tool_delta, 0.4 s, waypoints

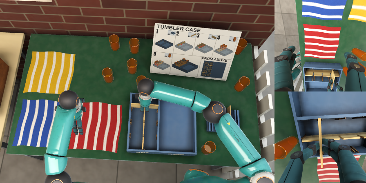R 26 1350 415, 0 100 -2, -6 -2 -100, 0, tips 0 -7 145, 12 10 146, -12 10 146. L -263 1233 324, -1 100 0, 5 0 100, 126, tips 0 75 145, 12 -74 147, -12 -74 147. Base. Camera 1461, -1 94 34, 100 1 0

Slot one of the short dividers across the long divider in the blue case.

R500500510t500521489i500483491m500483492 L500500500 B500500500
